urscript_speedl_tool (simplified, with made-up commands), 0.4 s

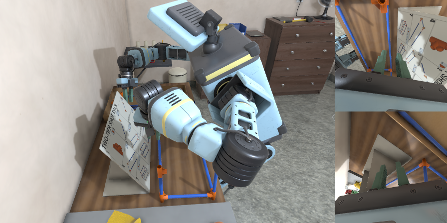R -234 596 1020, 1 91 -42, 65 32 69, 23. L -68 510 611, -1 97 24, -98 -6 20, 23. Base. Camera 770, -2 55 83, 100 3 0

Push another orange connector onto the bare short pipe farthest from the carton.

right: speedl(in_tool([0.225, -0.012, 0.058, -0.34, 0.50, 1.19]), a=5)
right: rq_move(201)
left: speedl(in_tool([-0.229, 0.083, -0.020, 0.04, -0.64, -1.19]), a=5)
left: rq_move(201)
set_base([0.000, 0.000, 0.000])
